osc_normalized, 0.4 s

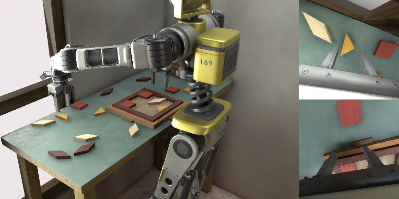R 319 -245 65, 0 1 -100, -99 12 0, 70. L 554 196 60, 2 0 -100, 2 -100 0, 54. Base. Camera -510 1144 782, 48 -75 -45, -84 -54 1

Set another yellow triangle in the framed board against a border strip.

[-0.152, -0.405, -0.068, -0.006, -0.001, -0.020, -0.28, 0.000, 0.000, -0.049, -0.010, 0.020, 0.016, 0.02, 0.000, 0.000, 0.000]
